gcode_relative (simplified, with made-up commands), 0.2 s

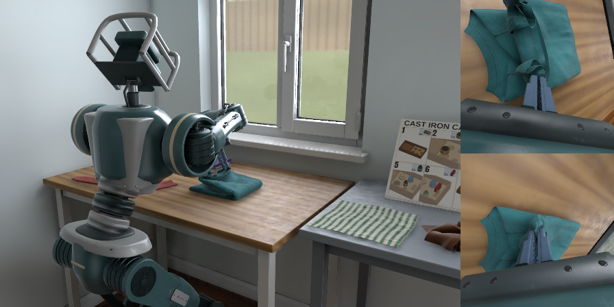R 505 17 835, 1 -46 -89, 55 -74 38, 4. L 362 16 836, 34 -51 -79, -46 -82 34, 3. Base. Camera -806 -968 1291, 78 57 -24, 59 -81 -1

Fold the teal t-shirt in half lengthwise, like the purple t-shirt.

T1 G91 G1 X-0.6 Y7.9 Z-11.0 A-1.1 B0.8 C1.3 S6.0
T2 G91 G1 X0.0 Y8.3 Z-10.9 A-0.3 B-0.5 C-0.8 S5.3
